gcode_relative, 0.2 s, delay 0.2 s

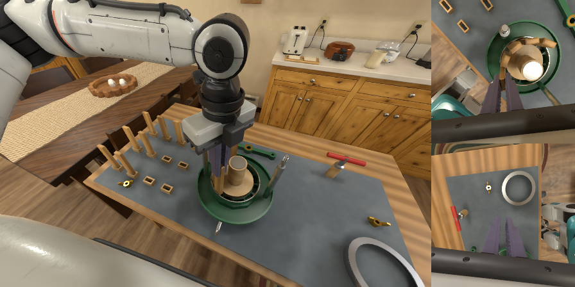R 380 -330 314, 0 0 -100, -93 36 0, 12. L 353 78 212, 0 0 -100, 81 -59 0, 10. Base. Head 17 46. Camera 147 24 520, 67 20 -72, 29 -96 0

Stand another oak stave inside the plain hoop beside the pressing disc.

T2 G91 G1 X0.3 Y0.2 Z-1.0 A0.0 B0.0 C0.0 S0.0
